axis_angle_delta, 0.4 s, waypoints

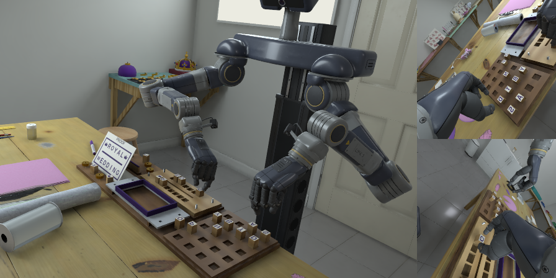R 406 46 66, 14 2 -99, 3 100 3, 13, tips 16 27 124, 16 65 126, 7 45 65, -10 42 58, -22 41 52. L 439 311 124, -1 -1 -100, -92 38 0, 13, tips 15 -27 124, 15 -66 125, 6 -43 74, -10 -40 66, -22 -39 60. Base. Camera 1062 742 530, -66 -69 -32, -74 66 10

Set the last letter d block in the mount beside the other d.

right position: 0.2 -5.8 5.7; rotation: 0.00 0.09 -1.00 11.3; gripper: 1.3; thumb: -0.1 0.1 0.0; index: 0.0 0.1 0.0; middle: 0.0 -0.3 0.6; ring: 0.0 -0.1 0.6; little: 0.1 -0.3 0.4
left position: 1.1 -1.0 -4.7; rotation: 0.02 -0.01 1.00 22.4; gripper: 1.3; thumb: 0.0 0.0 0.0; index: 0.0 0.0 0.0; middle: 0.0 0.0 0.1; ring: 0.0 0.0 0.1; little: 0.1 0.0 0.1
base: 0.0 0.0 0.0
